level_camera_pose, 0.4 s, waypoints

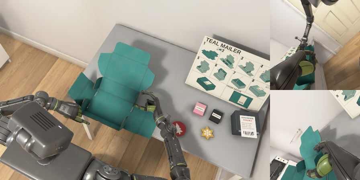R 45 1226 616, -91 5 42, 42 12 90, 71, tips 15 4 125, 23 90 126, 7 90 125, -10 41 66, -22 39 59. L -270 1297 540, 41 91 11, -86 33 40, 0, tips 33 -78 94, 29 -110 121, 6 -40 64, -10 -38 59, -22 -37 54. Base. Camera 2136, 1 88 48, 100 -1 0
R511806404409505542542512590071t500500500i500500500m500500500r500500500l500500500 L432824385541591511414533540000t500500500i500500500m500500500r500500500l500500500 B500500500

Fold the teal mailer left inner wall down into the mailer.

R506809409409505541542519589071r500499499 L454826378537593510417527548000r500500501l500500501
